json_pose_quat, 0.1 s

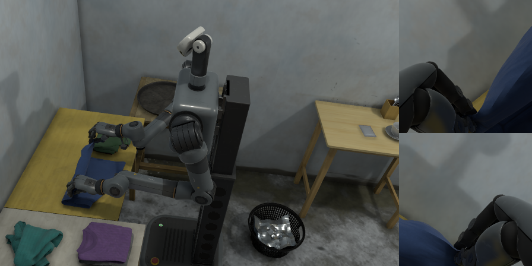R 493 -60 142, 59 -6 -81, 81 -7 59, 0, tips 16 38 123, 24 51 125, 6 51 126, -13 48 121. L 507 193 77, 58 -4 -81, -81 7 -58, 0, tips 15 -37 123, 24 -52 125, 6 -53 125, -13 -47 121. Base. Camera 63 1248 1384, -3 -76 -65, -99 -6 12
{"right": {"position": [0.493, -0.060, 0.142], "rotation": [0.230, 0.701, 0.643, 0.207], "gripper": 0.000, "thumb": [0.016, 0.038, 0.123], "index": [0.024, 0.051, 0.125], "middle": [0.006, 0.051, 0.126], "ring": [-0.013, 0.048, 0.121]}, "left": {"position": [0.507, 0.193, 0.077], "rotation": [0.211, -0.643, 0.701, -0.223], "gripper": 0.000, "thumb": [0.015, -0.037, 0.123], "index": [0.024, -0.052, 0.125], "middle": [0.006, -0.053, 0.125], "ring": [-0.013, -0.047, 0.121]}, "base": [0.000, 0.000, 0.000]}

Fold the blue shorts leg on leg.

{"right": {"position": [0.481, -0.058, 0.129], "rotation": [0.246, 0.694, 0.638, 0.226], "thumb": [0.024, 0.079, 0.100], "index": [0.022, 0.026, 0.111], "middle": [0.006, 0.036, 0.117], "ring": [-0.012, 0.049, 0.120]}, "left": {"position": [0.503, 0.194, 0.073], "rotation": [0.226, -0.638, 0.695, -0.243], "thumb": [0.023, -0.079, 0.100], "index": [0.022, -0.025, 0.111], "middle": [0.006, -0.038, 0.117], "ring": [-0.013, -0.048, 0.120]}}
